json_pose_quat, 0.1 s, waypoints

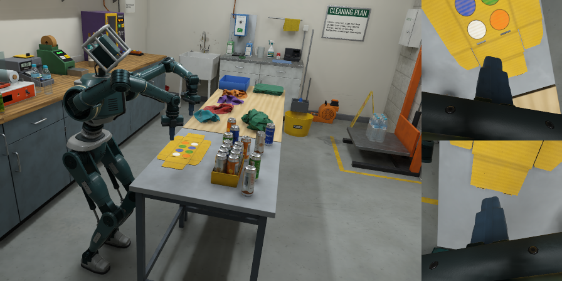R 467 -45 980, 0 0 -100, 85 52 0, 0. L 454 278 1020, 0 0 -100, -86 52 0, 0. Base. Camera 1101 -1555 1659, -25 89 -39, 95 29 7
{"right": {"position": [0.467, -0.045, 0.980], "rotation": [0.001, 0.488, 0.873, -0.001], "gripper": 0.000}, "left": {"position": [0.454, 0.278, 1.020], "rotation": [0.001, 0.491, -0.871, 0.002], "gripper": 0.000}, "base": [0.000, 0.000, 0.000]}

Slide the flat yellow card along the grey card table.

{"right": {"position": [0.456, -0.005, 0.923], "rotation": [-0.001, 0.613, 0.790, -0.002]}, "left": {"position": [0.438, 0.302, 0.956], "rotation": [0.000, 0.615, -0.788, 0.002]}}
